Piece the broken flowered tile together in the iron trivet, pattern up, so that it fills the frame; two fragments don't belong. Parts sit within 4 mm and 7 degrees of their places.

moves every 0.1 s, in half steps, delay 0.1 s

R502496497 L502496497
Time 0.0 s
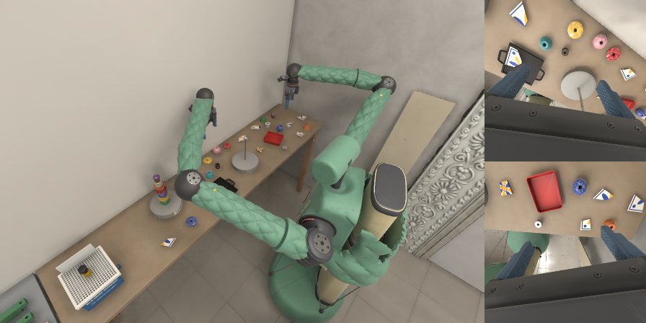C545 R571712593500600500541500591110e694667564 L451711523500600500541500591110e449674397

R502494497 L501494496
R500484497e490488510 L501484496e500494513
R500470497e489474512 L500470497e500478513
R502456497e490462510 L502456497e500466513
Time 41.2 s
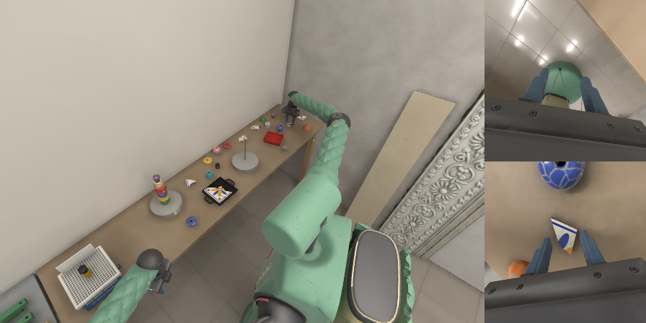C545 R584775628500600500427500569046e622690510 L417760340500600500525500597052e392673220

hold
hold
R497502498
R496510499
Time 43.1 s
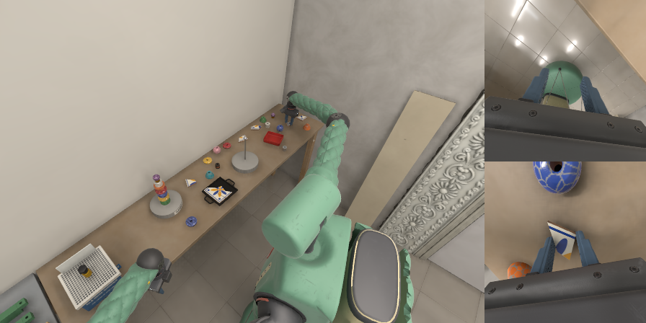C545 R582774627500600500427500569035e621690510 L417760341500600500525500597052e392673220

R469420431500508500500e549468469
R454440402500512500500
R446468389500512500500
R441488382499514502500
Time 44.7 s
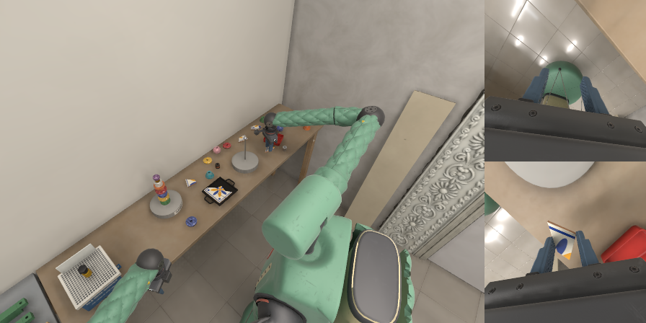C545 R534760535500600500466500594035e647667491 L417760340500600500525500597052e391673221

R426496386500518500500
R424496392499518502500
R421498400497518500500
R413498406497518500500
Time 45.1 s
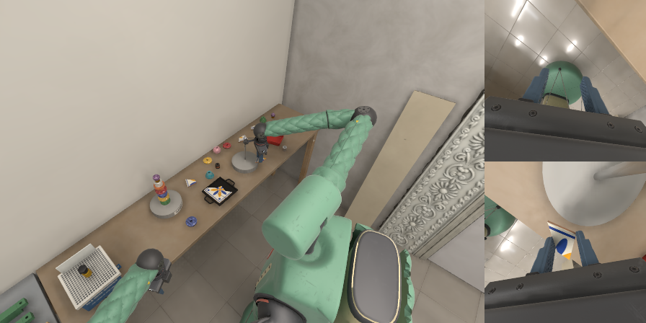C545 R520760515500600501478499597035e642671495 L417760340500600500525500597052e391673221

R404498415500518500500
R396498421500518500500
R390496429500516500500
R387496437500516500500
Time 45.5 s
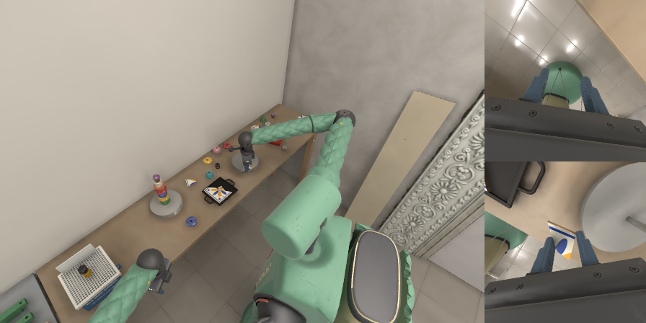C545 R498760498501600500491500600035e625683508 L417760340500600500525500597052e391673221

R382496443500516500500
R382498448500514503500e357594542
R383500452500512503500
R389504458502510501500
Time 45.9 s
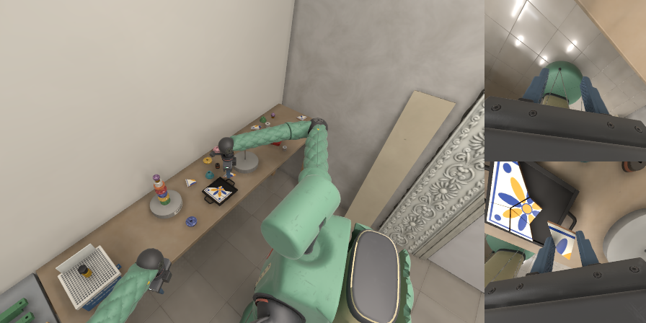C545 R470760485500600500503500600035e591707520 L417760340500600500525500597052e391673221

R411522465500508500500
R438538476500506500500
R470538487
R491530496
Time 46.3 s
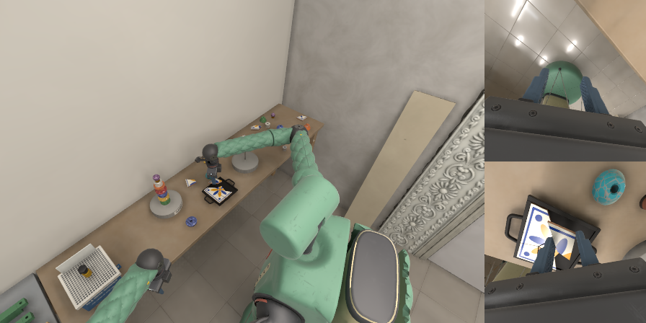C545 R455767480501600500507500600035e574718522 L417760340500600500525500597052e391672221

R500516497
hold
hold
hold
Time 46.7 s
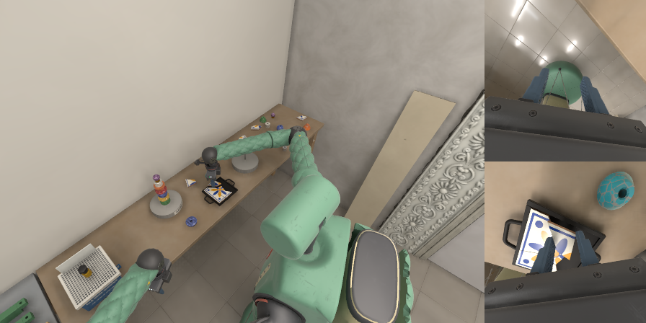C545 R455770480500600500507500600035e574719522 L417760340500600500525500597052e392672221

R499504502502502501500
R499510502
R500512500500500503500
R501508498
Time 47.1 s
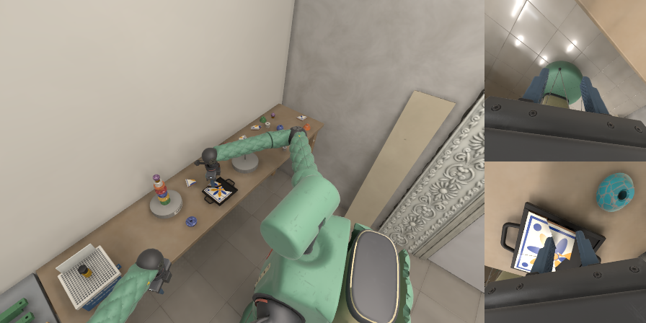C545 R454772481499600500508500600035e574719521 L417760340500600500525500597052e391673221

R505504496
R506500495
R505502496
R501504498
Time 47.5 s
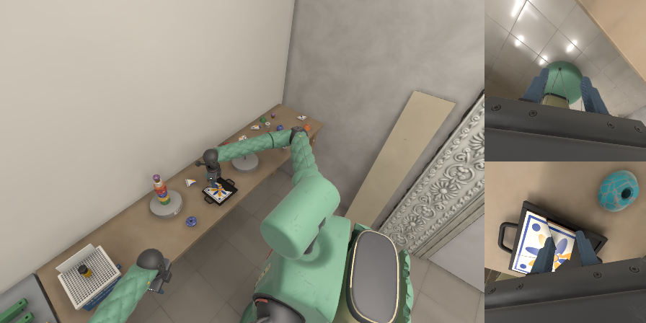C545 R455773480499600500508500600035e575719521 L417760340500600500525500597052e391673221

R497502498
R494498495
hold
hold
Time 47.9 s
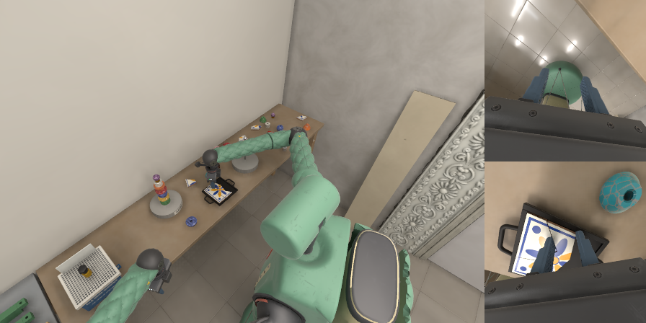C545 R454774480499600500508500600035e574720521 L417760340500600500525500597052e391673221

hold
R501496498500500500510
R501496498500500500506
hold
hold
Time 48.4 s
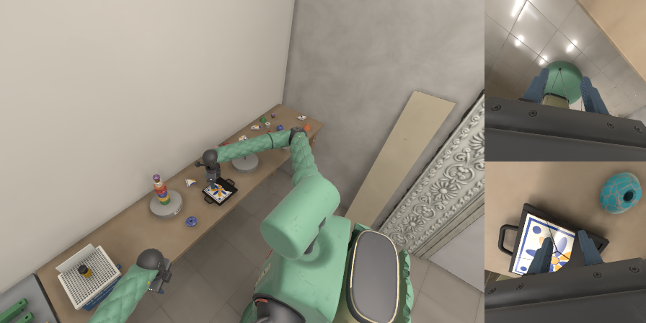C545 R454774480499600500508500600041e574720521 L417760340500600500525500597052e391673221

hold
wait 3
R501482498501500498500
R505464504500502497500
R512444524498508499500
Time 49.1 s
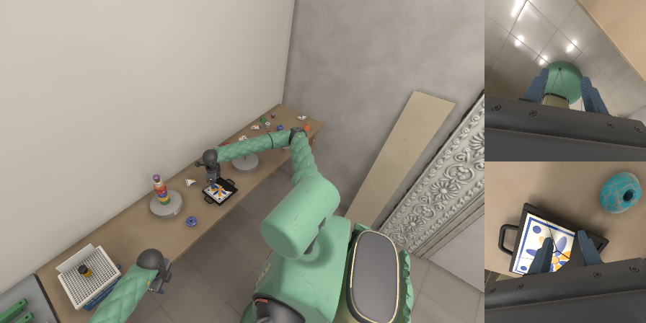C545 R454772480499600501508500600041e574719521 L417760340500600500525500597052e391673221

R521434549500518500500
R535446579500534500500
R544466601500550500538
R547484613500560500500
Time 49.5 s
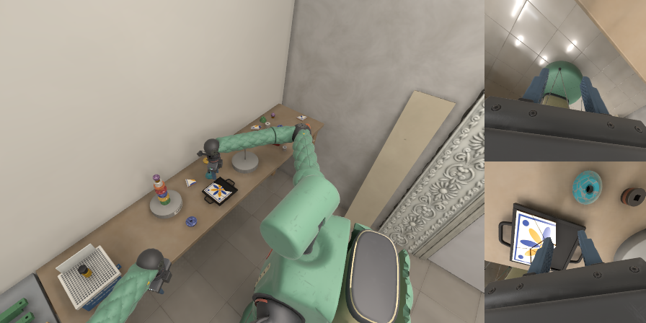C545 R460761493500600500526500596041e585711521 L417760340500600500525500597052e391673221

R547492616500568500500
R547496613501572498500
R547498613501574498500
R547496613502576501500
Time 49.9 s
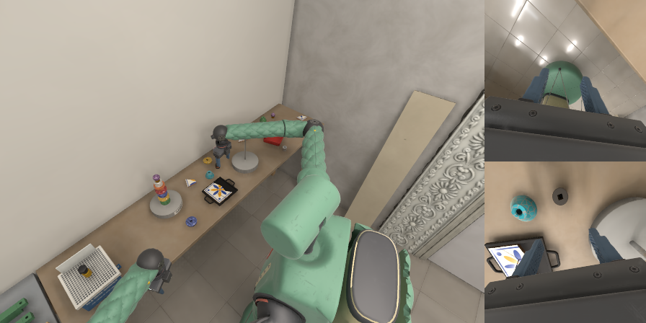C545 R470760519500600500570500571079e598704519 L417760340500600500525500597052e392673221

R549496617502576501500
R549496617501572498500
R549496615501568498500
R547496613502562501500
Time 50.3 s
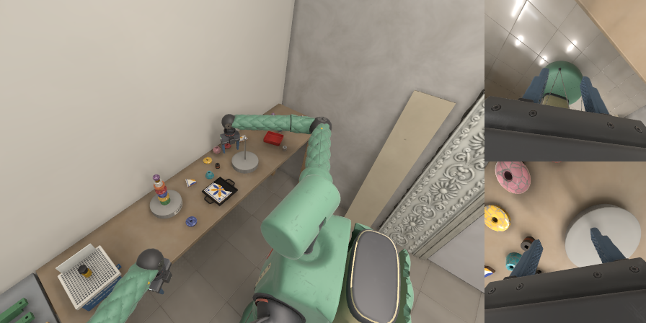C545 R480760544500600499597500524079e604700517 L417760340500600500525500597052e392673221

R547496613502550501500
R549498617503534500500
R549502615501516498500
R545518607
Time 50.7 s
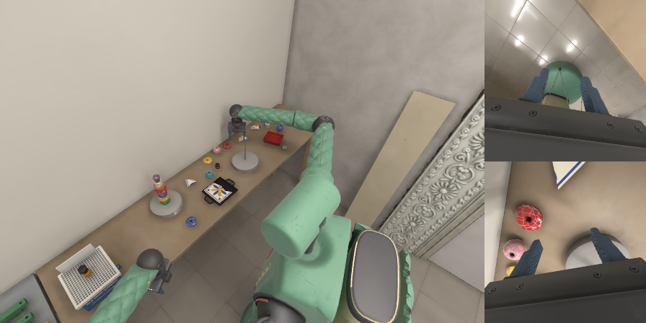C545 R489760566500600500600500492079e606699517 L417760340500600500525500597052e392673221

R537536593
R528552566e473520509
R516556535
R506544515
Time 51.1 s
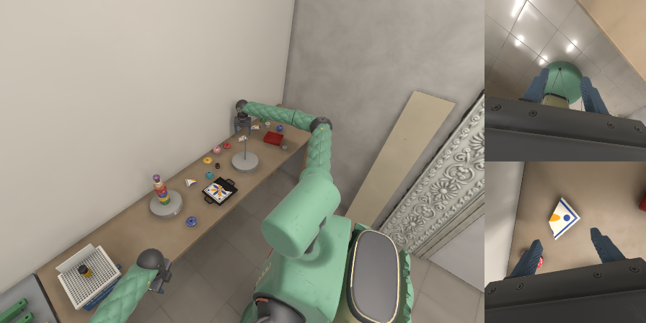C545 R498770587500600499599499490079e603701518 L417760340500600500525500597052e392673220

R503530502
R501514498502500501500
hold
hold
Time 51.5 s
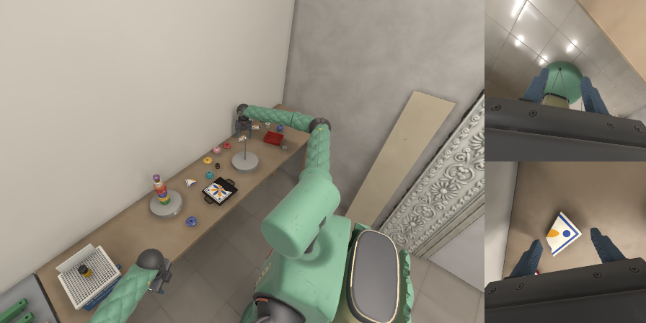C545 R498776589500600500600500490079e602702518 L417760340500600500525500597052e392673220

hold
R498504496
R496512495500498500500
R499512494
R501508496
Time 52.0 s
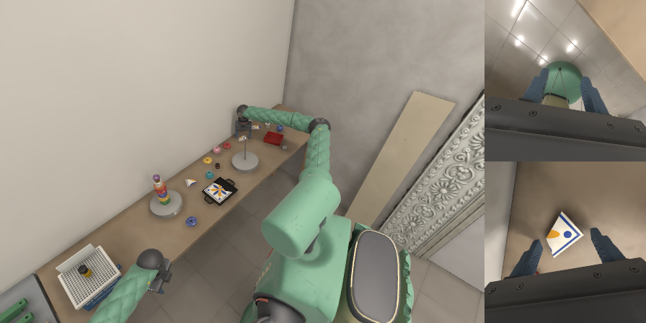C545 R498778588500600500600500491079e602703518 L417760340500600500525500597052e392673220

hold
R501498498500500500477
R501496498
hold
